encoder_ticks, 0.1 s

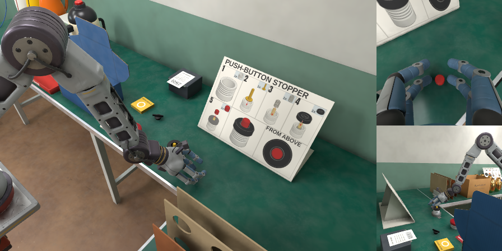R joints 38 43 120 0 -32 90, 815 -410 35, 60 -47 -65, -62 -78 0, 32, tips 18 -24 146, 18 24 146, -18 23 146, -18 -23 146. Torso joints 361. Base. Camera 336 -761 811, 56 46 -69, 64 -77 0
2486,2534,3412,2048,1683,3071,32,18,-24,146,18,24,146,-18,23,146,-18,-23,146,361,0,0,2048

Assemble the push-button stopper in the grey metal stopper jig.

2486,2538,3411,2048,1679,3071,36,18,-26,147,18,26,146,-18,26,146,-18,-26,146,361,0,0,2048
